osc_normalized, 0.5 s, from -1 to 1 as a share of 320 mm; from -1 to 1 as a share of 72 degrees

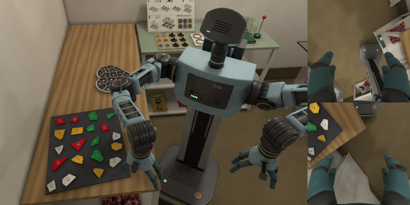R 560 -101 262, 0 0 -100, 0 100 0, 112, tips 19 -66 131, 19 66 131, -19 66 131, -19 -66 131. L 406 247 284, 0 0 -100, 0 -100 0, 112, tips 19 66 131, 19 -66 131, -19 -66 131, -19 66 131. Base. Camera 919 79 995, -66 -27 -70, -41 91 4

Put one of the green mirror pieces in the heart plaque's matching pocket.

[0.045, -0.328, -0.046, -0.053, -0.072, -0.006, -1.00, 0.000, 0.000, 0.000, 0.000, 0.000, 0.000, 0.000, 0.000, 0.000, 0.000, 0.000, 0.000, -0.001, 0.001, 0.000, 0.000, 0.000, 0.000, -1.00, 0.000, 0.000, 0.000, 0.000, 0.000, 0.000, 0.000, 0.000, 0.000, 0.000, 0.000, 0.000, 0.000, 0.000, 0.000]
